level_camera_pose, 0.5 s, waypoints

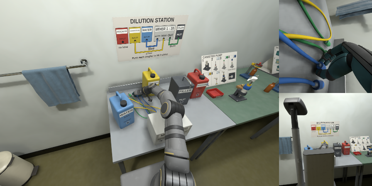R -23 641 705, -10 84 53, -99 -12 -1, 16, tips 13 23 104, 20 48 106, 5 54 105. Base. Camera 658, 0 65 76, 100 0 0
R494660426490584553401488499016t500500500i500500500m500500500 B500500500

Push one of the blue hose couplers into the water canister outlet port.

R495643423490584553401488499000t501515496i498492496m500493497
